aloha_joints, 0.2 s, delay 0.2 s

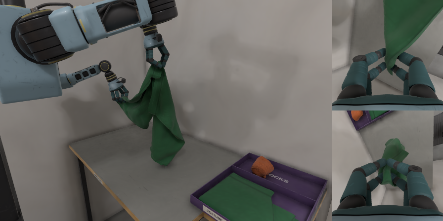R joints 110 27 -92 89 -88 94 83, 531 -95 537, 25 -8 -97, -90 34 -26, 0, tips 19 -9 128, 19 5 128, -19 8 129, -19 -10 130. L joints 28 42 -26 106 51 -87 46, 528 238 326, 32 -19 -93, -92 -27 -27, 0, tips 19 10 129, 19 -6 128, -19 -8 129, -19 8 128. Torso joints 934. Base. Camera -54 -747 574, 66 70 -27, 72 -69 -3
[0.490, 0.739, -0.452, 1.843, 0.890, -1.527, 0.796, 0.00, 0.019, 0.010, 0.129, 0.019, -0.006, 0.128, -0.019, -0.008, 0.129, -0.019, 0.008, 0.128, 1.914, 0.468, -1.610, 1.562, -1.529, 1.647, 1.442, 0.00, 0.019, -0.009, 0.128, 0.019, 0.005, 0.128, -0.019, 0.008, 0.129, -0.019, -0.010, 0.130, 0.934, 0.000, 0.000, 0.000]

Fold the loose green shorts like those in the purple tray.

[0.727, 0.756, -0.532, 1.749, 0.888, -1.640, 0.660, 0.00, 0.018, -0.002, 0.124, 0.019, 0.011, 0.119, -0.019, 0.012, 0.118, -0.019, -0.011, 0.118, 1.908, 0.467, -1.622, 1.510, -1.603, 1.583, 1.289, 0.00, 0.018, 0.003, 0.122, 0.019, -0.013, 0.117, -0.019, -0.015, 0.116, -0.019, 0.014, 0.116, 0.934, 0.000, 0.000, 0.000]
